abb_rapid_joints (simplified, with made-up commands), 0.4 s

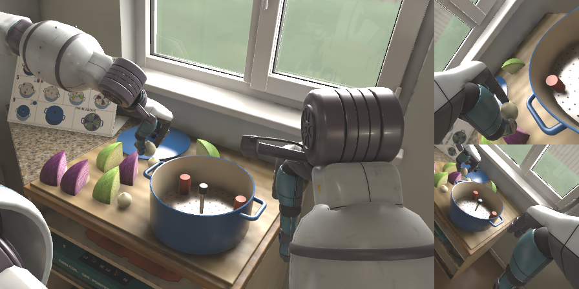R joints 34 66 44 131 -86 105 -170, 450 -451 296, 0 0 -100, 92 39 0, 119, tips 21 -14 152, 30 130 154, 6 130 154. L joints 136 29 -101 118 62 -88 78, 686 5 168, 4 25 -97, -99 12 -1, 19, tips 21 -30 153, 23 -83 155, 9 -54 84. Torso joints 396. Base. Camera -23 -551 672, 79 39 -48, 48 -87 9
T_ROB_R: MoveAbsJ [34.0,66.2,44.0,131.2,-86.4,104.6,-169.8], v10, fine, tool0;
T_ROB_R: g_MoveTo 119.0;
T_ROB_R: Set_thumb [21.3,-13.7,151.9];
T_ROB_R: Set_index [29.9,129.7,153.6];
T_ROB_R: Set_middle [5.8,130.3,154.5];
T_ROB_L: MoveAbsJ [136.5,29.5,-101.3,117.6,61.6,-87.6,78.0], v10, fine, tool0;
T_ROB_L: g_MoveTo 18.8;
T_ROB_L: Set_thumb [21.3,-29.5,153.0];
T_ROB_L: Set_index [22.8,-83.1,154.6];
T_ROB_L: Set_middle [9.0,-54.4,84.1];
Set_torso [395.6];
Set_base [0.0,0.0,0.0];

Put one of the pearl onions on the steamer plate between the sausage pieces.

T_ROB_R: MoveAbsJ [34.0,66.1,44.2,131.3,-86.3,104.7,-169.8], v10, fine, tool0;
T_ROB_R: Set_thumb [21.2,-13.5,151.9];
T_ROB_R: Set_index [30.0,129.5,153.6];
T_ROB_R: Set_middle [5.7,130.2,154.5];
T_ROB_L: MoveAbsJ [141.9,12.7,-102.5,111.0,78.7,-103.7,109.3], v300, fine, tool0;
T_ROB_L: g_MoveTo 4.2;
T_ROB_L: Set_thumb [22.2,-34.4,152.1];
T_ROB_L: Set_index [23.4,-78.5,153.7];
T_ROB_L: Set_middle [9.0,-54.4,84.0];
Set_base [-0.1,0.0,0.0];
